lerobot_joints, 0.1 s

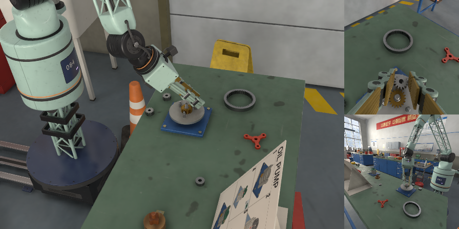R joints 32 41 119 -94 -35 -148, 760 -226 95, 50 36 -79, 59 -81 0, 32. Torso joints 155. Camera 1037 -1242 952, -25 71 -66, 95 29 -5
{"j1.pos": 31.9, "j2.pos": 41.4, "j3.pos": 119.4, "j4.pos": -93.6, "j5.pos": -35.0, "j6.pos": -148.1, "grip.pos": 18, "t1.pos": 155.0}

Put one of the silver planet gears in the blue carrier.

{"j1.pos": 31.8, "j2.pos": 41.8, "j3.pos": 119.5, "j4.pos": -92.9, "j5.pos": -34.9, "j6.pos": -149.0, "grip.pos": 12, "t1.pos": 155.0}
